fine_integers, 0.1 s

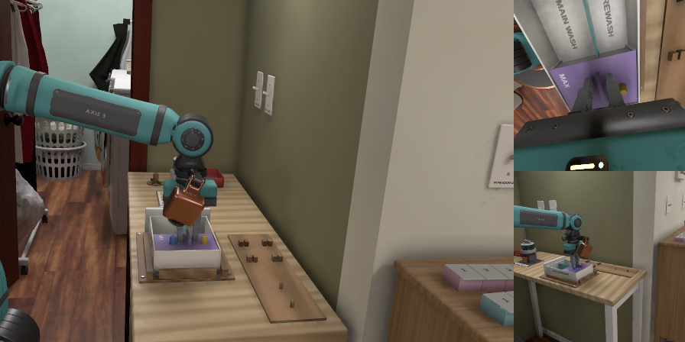R 405 -207 65, 0 0 -100, 92 -39 0, 22. Camera -148 -1137 500, 60 76 -25, 80 -60 9
40543,-20745,6493,26203,17316,47,2218

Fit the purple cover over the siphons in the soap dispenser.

40559,-20752,6837,26212,17322,34,2169
